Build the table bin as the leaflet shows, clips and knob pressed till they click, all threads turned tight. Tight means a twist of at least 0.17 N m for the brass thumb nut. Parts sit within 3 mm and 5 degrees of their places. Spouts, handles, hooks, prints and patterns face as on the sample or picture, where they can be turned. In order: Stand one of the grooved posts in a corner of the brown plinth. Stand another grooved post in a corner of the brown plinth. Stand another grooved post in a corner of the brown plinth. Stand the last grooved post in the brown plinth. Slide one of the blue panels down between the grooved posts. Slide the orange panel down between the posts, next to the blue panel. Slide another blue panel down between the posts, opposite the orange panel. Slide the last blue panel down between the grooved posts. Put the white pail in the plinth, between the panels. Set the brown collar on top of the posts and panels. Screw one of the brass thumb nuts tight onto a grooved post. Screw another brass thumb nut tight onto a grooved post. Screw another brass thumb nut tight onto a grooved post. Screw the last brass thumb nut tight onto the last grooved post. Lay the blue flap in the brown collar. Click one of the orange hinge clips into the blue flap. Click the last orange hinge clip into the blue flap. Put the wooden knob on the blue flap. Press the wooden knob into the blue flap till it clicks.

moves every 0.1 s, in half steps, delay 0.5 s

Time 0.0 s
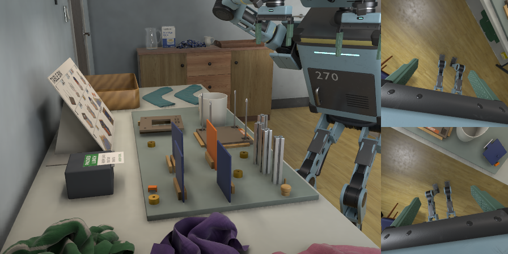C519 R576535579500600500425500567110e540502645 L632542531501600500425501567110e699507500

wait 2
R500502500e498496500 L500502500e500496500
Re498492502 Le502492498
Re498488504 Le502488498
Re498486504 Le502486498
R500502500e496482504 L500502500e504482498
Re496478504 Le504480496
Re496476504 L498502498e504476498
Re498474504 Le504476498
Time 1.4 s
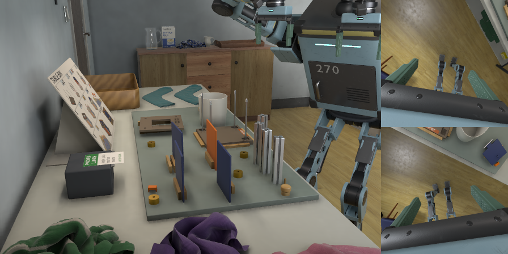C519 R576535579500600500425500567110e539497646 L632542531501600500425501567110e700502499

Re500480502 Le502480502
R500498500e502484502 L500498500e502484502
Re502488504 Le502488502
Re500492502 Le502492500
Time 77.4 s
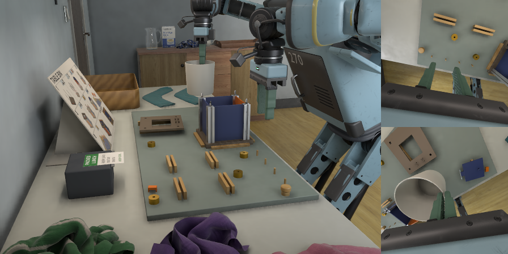C519 R513549587497600496521504598004e532496664 L548566462500600500481500598038e604505410

R548504408498522500500e482472404
R541510421498520500500e489478417
R526514446498514500500
R514516471498508500500
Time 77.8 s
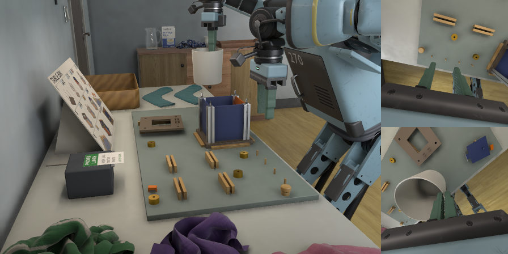C519 R521539570497600497537504593004e528485650 L548566462501600500481501598038e604505410

R505512488
hold
R500500500500500500500
hold
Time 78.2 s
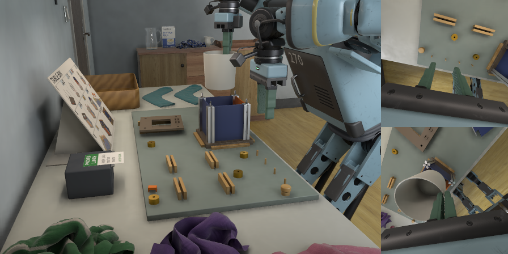C519 R532540550496600496552505585004e524479629 L548566462500600500481500598038e604505410

R500500500
R500512500
R498530502500498500500
R498554502502496500500
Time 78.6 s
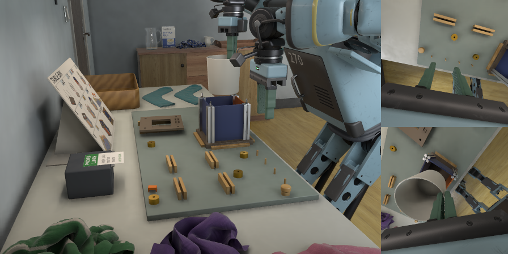C519 R534542546496600496555505583004e523479624 L548566462500600500481500598038e604505410

R498572500
R500582500e483534487
R500584500e485532485
R500584500
R502580500
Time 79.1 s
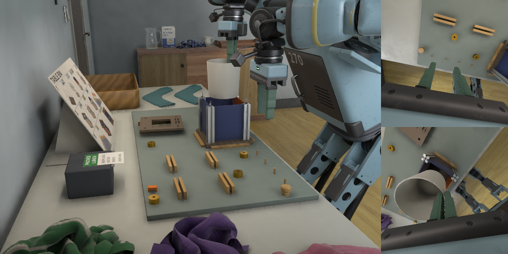C519 R534547546496600496554505584004e522480624 L548566462500600500481500598038e604505410

R502562500
R500542500
R500528500
R500518500
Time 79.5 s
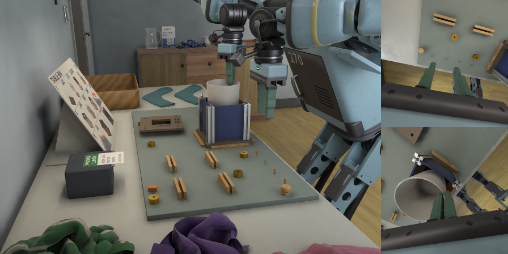C519 R534565546496600497554504584004e519488621 L548566462500600500481500598038e604505410

hold
hold
hold
R500500502500500500510
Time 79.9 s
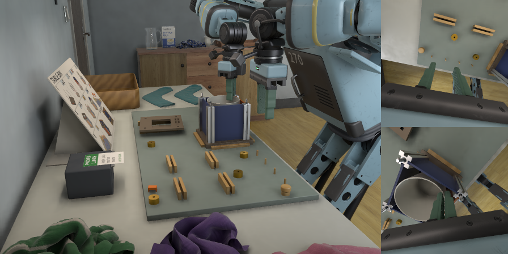C519 R534578546496600497554504584004e516496618 L548566462500600500481500598038e604505410

R500500500500500500506
R500500500
hold
R500494500
R500480500
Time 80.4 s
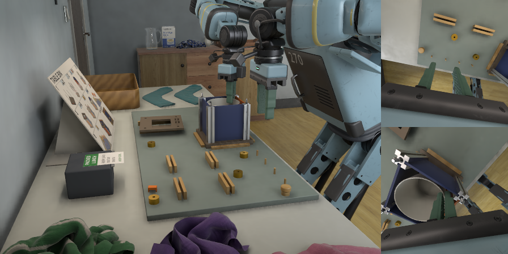C519 R534579546496600497554505584004e516497618 L548566462500600500481500598038e604505410

R494460500500498500500e509470507
R486440501500494500500
R462442503502488500500
R427464506502480500500
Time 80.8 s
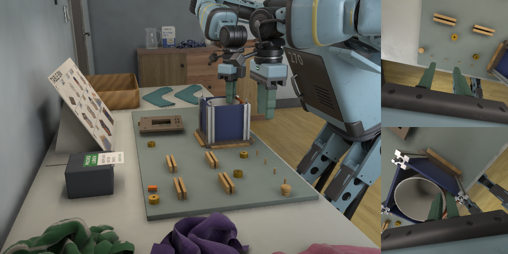C519 R534579546496600497554505584010e516497618 L548566462500600500481500598038e604505410

R399490510502472498540
R385504513502468498540
R383520512502466500540e492530505
R391542511502464500533e491534493
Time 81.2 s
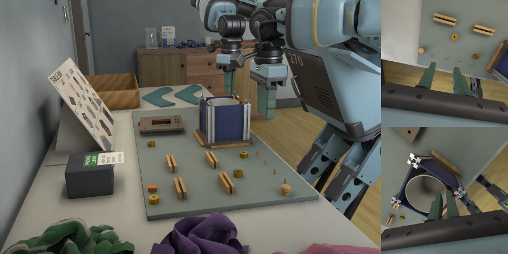C519 R531569546496600497551505586010e517492620 L548566462500600500481500598038e604506410

R397562512502464500500
R401574510502466500500
R407574510502468500500
R417570509502470500500
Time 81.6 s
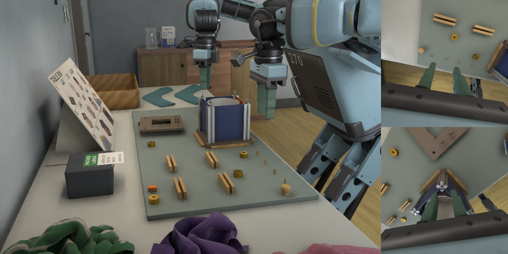C519 R509567548498600498532503595036e517495625 L548566462500600500481500598038e604506410

R433556505502474502500
R456538502502482502500
R476520500
R490508499500496502500
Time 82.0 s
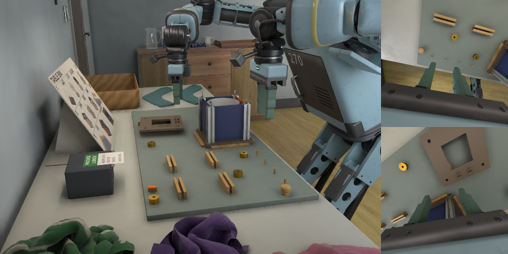C519 R487580551499600500507500600061e514505622 L548566462500600500481500598038e604506410

hold
R502500500500500500500
hold
R500508498
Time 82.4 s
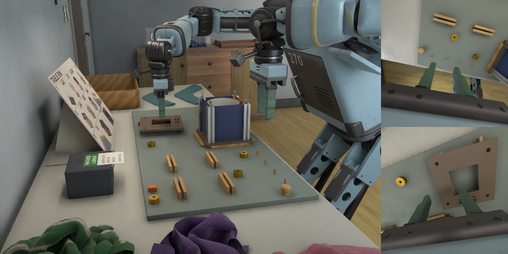C519 R474591552499600501490499600061e513515616 L548566462500600500481500598038e604506410

R500522498
R502538498
R500550500498500500500
R500548500
R500530502
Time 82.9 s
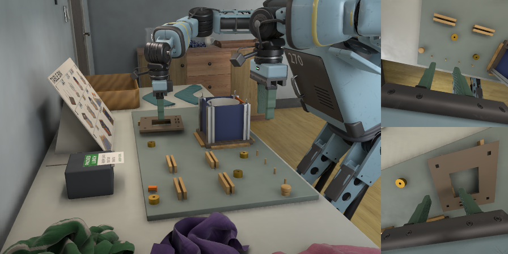C519 R474591552499600501490499599061e513516616 L548566462500600500481500598038e604506410

R500512500
hold
hold
R500500500500500500469
